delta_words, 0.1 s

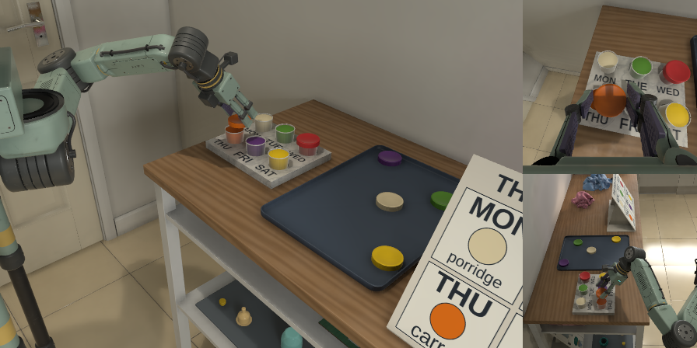R -54 521 1089, 38 80 47, 79 -1 -61, 55. Base. Camera 629, 0 54 84, 100 0 0

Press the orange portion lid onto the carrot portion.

R left 13 down 12 away 18 ccw 3 close 12 B500500500
